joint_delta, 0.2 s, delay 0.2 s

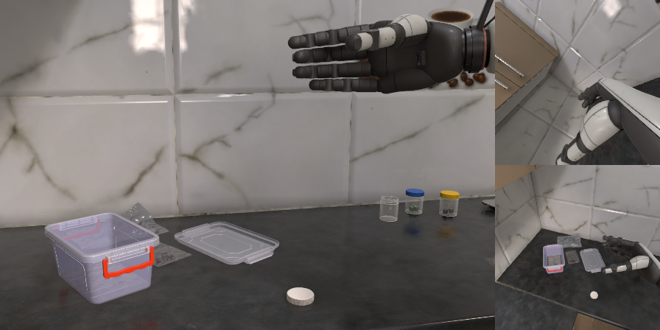R joints -10 -31 147 88 64 -49, 385 319 407, -16 98 -7, 99 16 -2, 134, tips 21 -15 175, 28 148 177, 6 132 177, -18 140 174, -40 145 147. Torso joints 502. Camera -310 578 395, 96 -20 -22, -21 -98 0

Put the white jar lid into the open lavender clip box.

R500500500500500500463i494500499m503430435r503417421l510410443
